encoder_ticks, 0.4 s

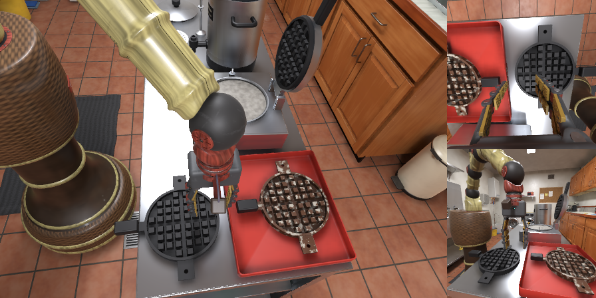R joints 54 47 21 60 1 51 -130, 476 -598 885, 1 0 -100, -97 25 -1, 68. Torso joints 261. Camera 361 -826 1445, 29 51 -81, 92 -39 8
2658,2584,2286,2732,2058,2630,574,68,261

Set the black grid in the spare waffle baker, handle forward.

2734,2449,2364,2891,2050,2532,497,68,261
